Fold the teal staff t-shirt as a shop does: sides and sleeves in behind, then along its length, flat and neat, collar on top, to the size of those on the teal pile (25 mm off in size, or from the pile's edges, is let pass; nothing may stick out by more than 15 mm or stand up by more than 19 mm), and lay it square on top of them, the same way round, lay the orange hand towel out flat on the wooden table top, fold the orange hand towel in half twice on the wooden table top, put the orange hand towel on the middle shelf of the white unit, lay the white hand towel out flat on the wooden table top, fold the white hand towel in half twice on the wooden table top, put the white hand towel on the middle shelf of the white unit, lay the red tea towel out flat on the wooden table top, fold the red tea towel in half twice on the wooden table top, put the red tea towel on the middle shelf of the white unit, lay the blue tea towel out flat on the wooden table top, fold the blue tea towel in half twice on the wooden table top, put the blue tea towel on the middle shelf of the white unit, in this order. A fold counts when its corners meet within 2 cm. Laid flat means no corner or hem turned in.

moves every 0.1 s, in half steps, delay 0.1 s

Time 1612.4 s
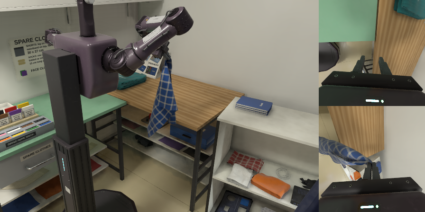C525 R522605633549567556544426551002e527539535 L432665690528591532560458568041e340586671

hold
hold
hold
hold
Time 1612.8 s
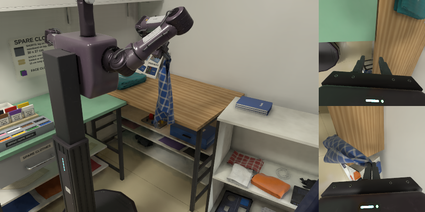C525 R522605632549567556544426551002e527538535 L432665690528591532560458568041e340586671

hold
hold
hold
hold
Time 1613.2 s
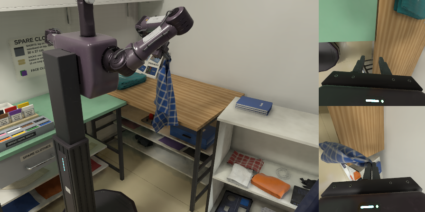C525 R522605632549567556544426551002e527539535 L432665690528591532560458568041e340586671

hold
hold
hold
hold
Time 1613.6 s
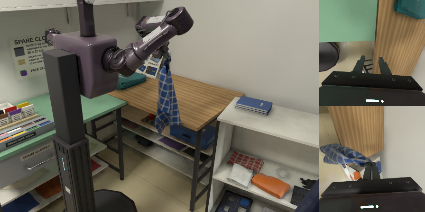C525 R522605632549567556544426551002e527539535 L432665690528591532560458568041e340586671

hold
hold
hold
hold
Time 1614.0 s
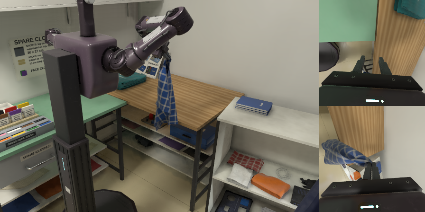C525 R522605632549567556544426551002e527539535 L432665690528591532560458568041e340586671

hold
hold
hold
hold
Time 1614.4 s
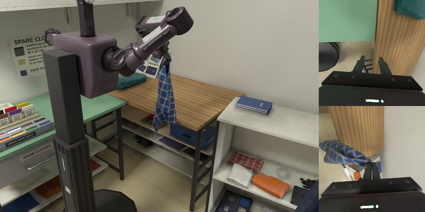C525 R522605632549567556544426551002e527539535 L432665690528591532560458568041e340586671

hold
hold
hold
hold
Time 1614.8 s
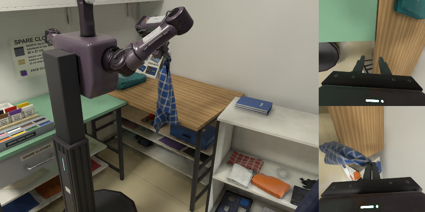C525 R522605632549567556544426551002e527539535 L432665690528591532560458568041e340586671

hold
hold
hold
L506502492495502497500
